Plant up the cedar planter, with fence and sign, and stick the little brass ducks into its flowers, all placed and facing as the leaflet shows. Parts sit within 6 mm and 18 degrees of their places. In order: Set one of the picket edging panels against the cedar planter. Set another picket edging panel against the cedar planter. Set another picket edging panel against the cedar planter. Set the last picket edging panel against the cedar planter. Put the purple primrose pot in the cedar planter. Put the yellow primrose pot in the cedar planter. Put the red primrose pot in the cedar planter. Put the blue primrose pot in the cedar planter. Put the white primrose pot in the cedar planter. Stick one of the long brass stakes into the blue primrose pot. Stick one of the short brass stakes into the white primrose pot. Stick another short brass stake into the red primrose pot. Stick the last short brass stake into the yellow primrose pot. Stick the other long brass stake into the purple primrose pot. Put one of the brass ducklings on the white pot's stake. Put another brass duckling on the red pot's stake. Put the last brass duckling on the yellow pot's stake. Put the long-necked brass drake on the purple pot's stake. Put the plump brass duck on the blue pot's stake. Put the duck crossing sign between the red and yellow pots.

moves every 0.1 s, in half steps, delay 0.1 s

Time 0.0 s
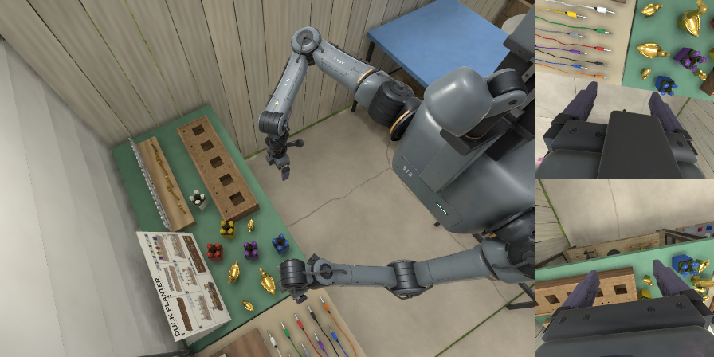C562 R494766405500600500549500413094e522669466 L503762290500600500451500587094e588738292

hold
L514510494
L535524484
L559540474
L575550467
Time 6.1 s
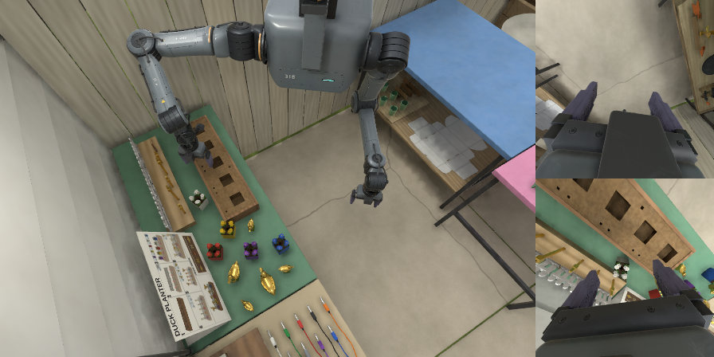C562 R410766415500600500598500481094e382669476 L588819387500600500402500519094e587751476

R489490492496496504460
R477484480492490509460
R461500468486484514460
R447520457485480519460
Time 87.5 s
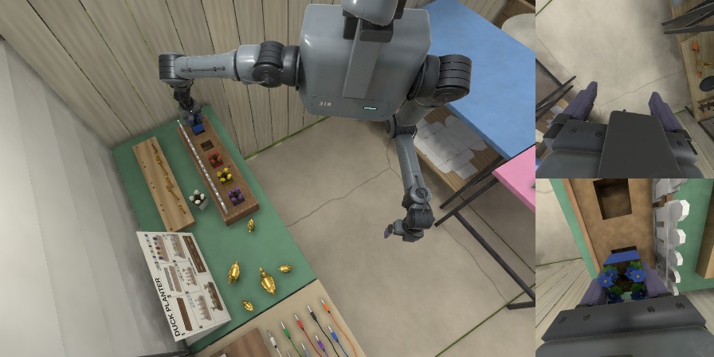C562 R389799494500600500413500451056e411671451 L614804342500600500402500518094e612736431

hold
hold
R500502497496500499500
R500504497493500496500
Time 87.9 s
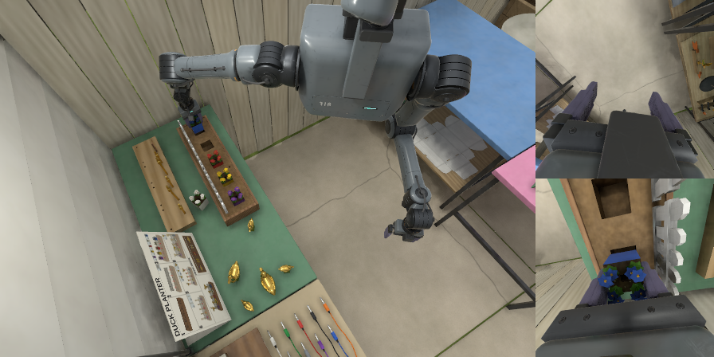C562 R388799493500600499413500451056e411672451 L614804342500600500402500518094e612736431

R501510499494500497500
R500516500
R499520499499500499500
R500522500
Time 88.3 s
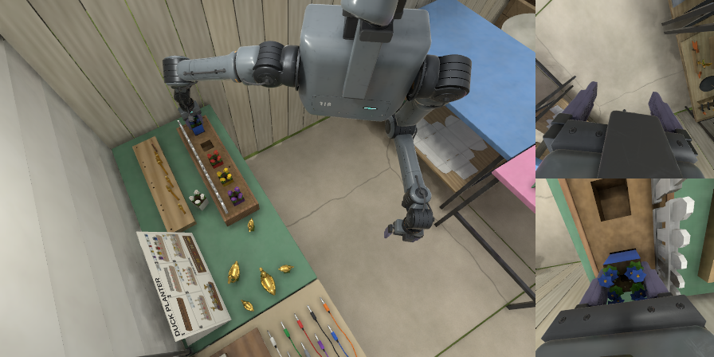C562 R389803493502600496413500451056e413678452 L614804342500600500402500518094e612736431

R500528500
R500536500
R500534500
R500526500
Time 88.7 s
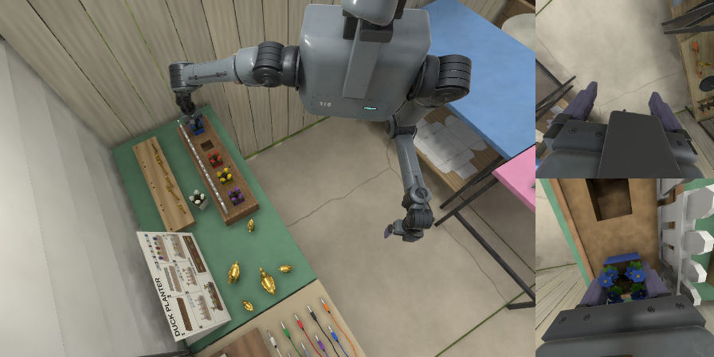C562 R389810493503600496413500451056e416685454 L614804342500600500402500518094e612736431

R499512501
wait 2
R499502499500500500516
hold
R501502499
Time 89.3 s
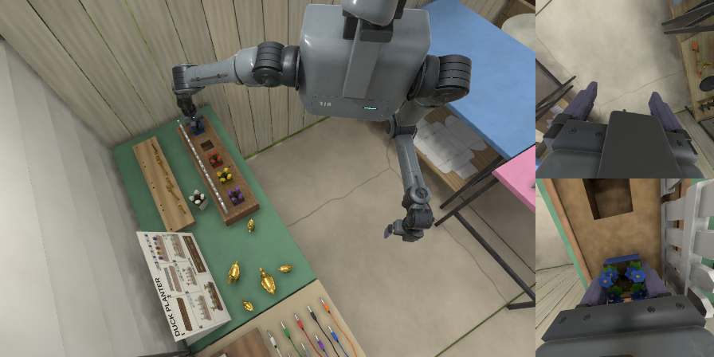C562 R388811493503600496413500451056e417687455 L614804342500600500402500518094e612736431

R501502499
hold
hold
R499494501
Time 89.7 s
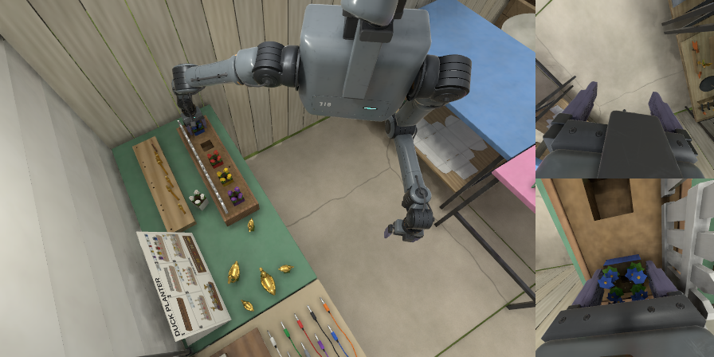C562 R389812493503600496413500451072e417687455 L614804342500600500402500518094e612736431

R499470501
R499442501
R496414501
R497400497500502500506
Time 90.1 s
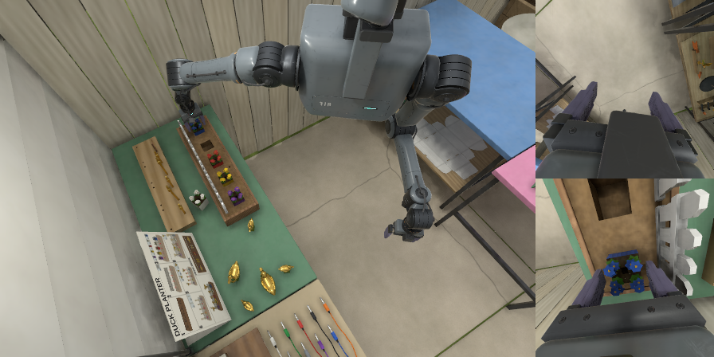C562 R388800494502600496413500451072e412675452 L614804342500600500402500518094e612736431

R502412472500510500500
R508436441501520499500
R512466411500528497500
R513488395500532497500
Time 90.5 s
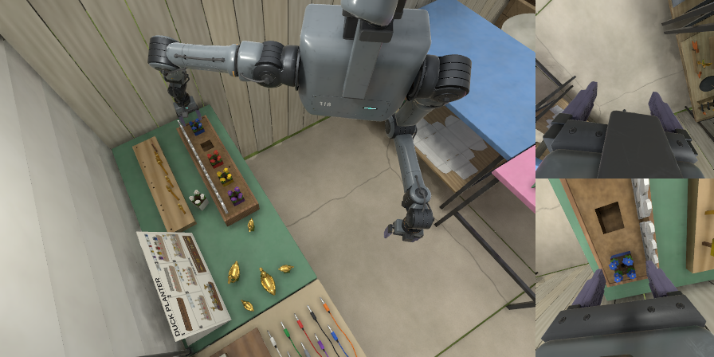C562 R389785482501600496407500464078e409651449 L614804342500600500402500518094e612736431

R514498391501534499500
R513500390503534500500
R511500391503534500500
R513500392501536499500
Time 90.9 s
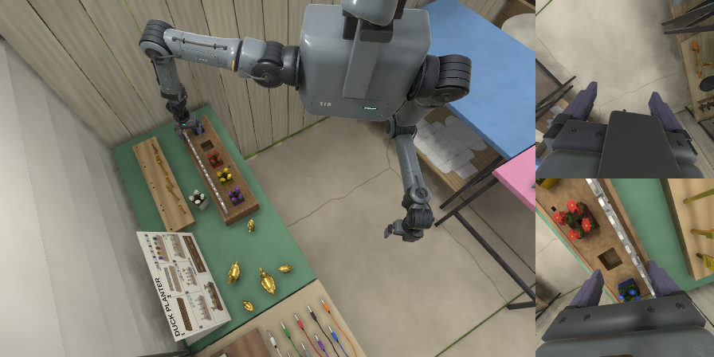C562 R392785458501600497401501490078e409642448 L614804342500600500402500518094e612736431

R513500392501536499500
R511502391503534500500
R511502391503534500500
R514502391501534499500
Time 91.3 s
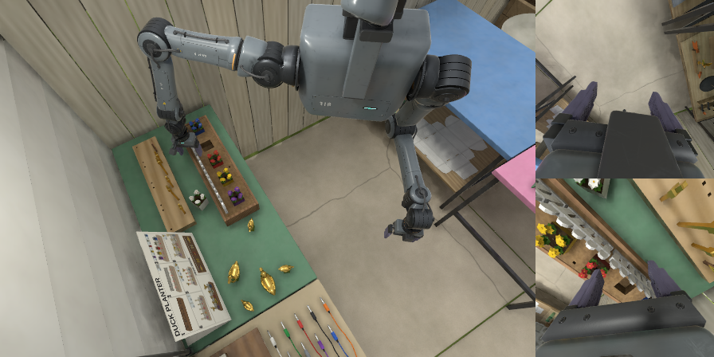C562 R394785433501600499401501517078e409642447 L614804342500600500402500518094e612736431

R513500392501534501500
R513504392501534501500
R513518395500534500500
R512536402501532501500
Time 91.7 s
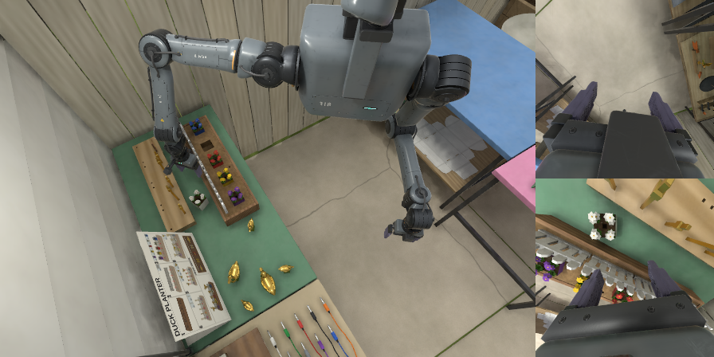C562 R397787410500600499409501543078e408651445 L614804342500600500402500518094e612736431

R510554418503526500500
R508564435500520500500
R504556462500512500500
R501538484501506501500
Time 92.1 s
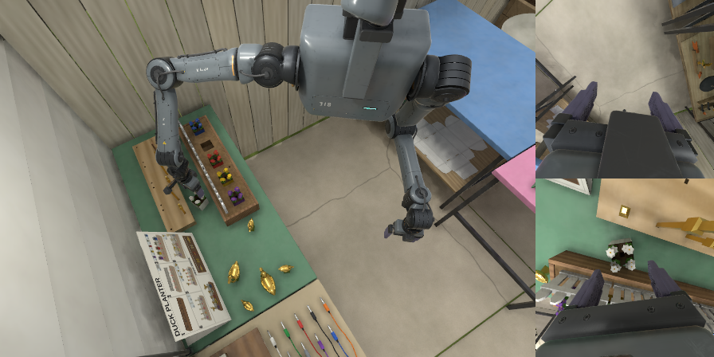C562 R398799395501600500417500556078e408668438 L615804342500600500402500518094e612736431

R500522494
R499512499
hold
hold
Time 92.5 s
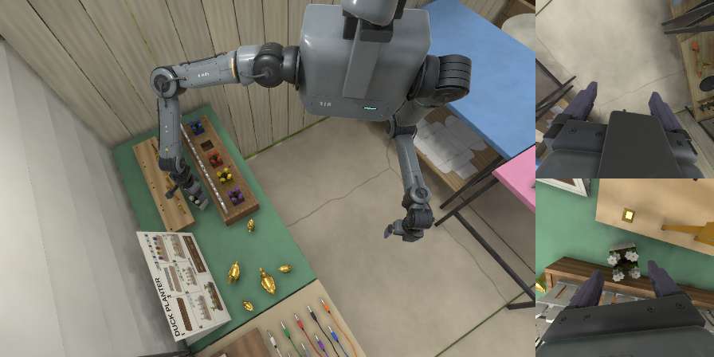C562 R398802394500600500418500557078e409672437 L614804342500600500402500518094e612736431

R500500500
hold
R500504500
R500520500499500499500
R501542501
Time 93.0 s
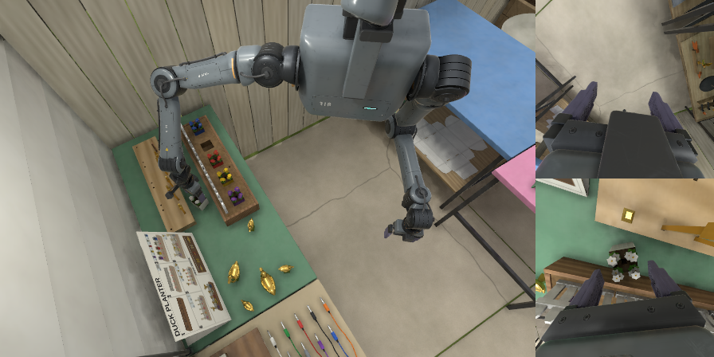C562 R398804394500600500418500557078e409673436 L614804342500600500402500518094e612736431

R503556500
R503560500500502500460
R500550500499502501460
R500534503499500501460
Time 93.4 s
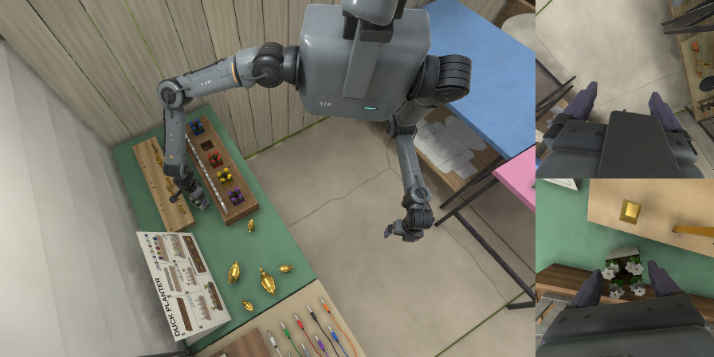C562 R399816394501600499418501558078e412683433 L614804342500600500402500518094e612736431

R499516501
R499504499500500500460
R499500499500500500460
R500500500500500500490
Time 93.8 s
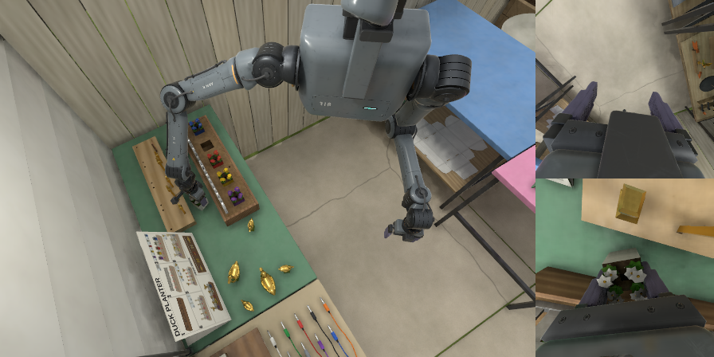C562 R398818395500600499418501558056e412685432 L614804342500600500402500518094e612736431

R500500500500500500490
R500500500500500500490
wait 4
R500472500
R500440500
R497414500
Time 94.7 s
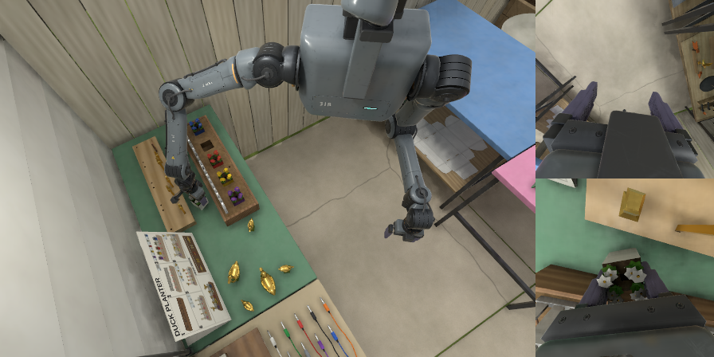C562 R399812395500600499418500558056e411679434 L615804342500600500402500518094e612736431

R500400503
R500394511501502499500
R500396525501504499500
R500400537500506500500
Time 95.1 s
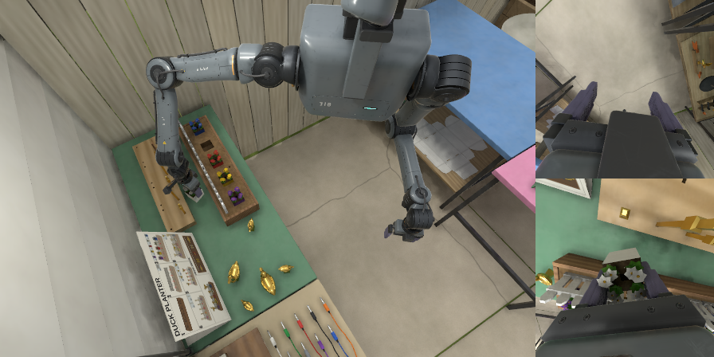C562 R399789397500600500419500559056e407659441 L614804342500600500402500518094e612736431

R501406548500508500500
R504430568501512499500
R505456589501516499500e516424530
R504480602499518499500e517444531
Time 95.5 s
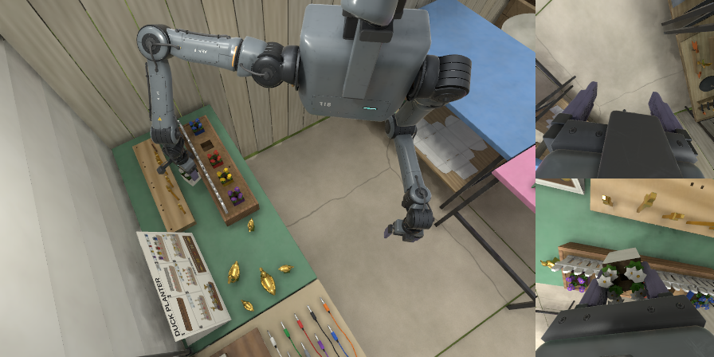C562 R400774412500600500425500566056e410639448 L614804342500600500402500518094e612736431

R503494606499518499500e516454524
R504500607500518500500
R504498607500518500500
R504498607500518500500
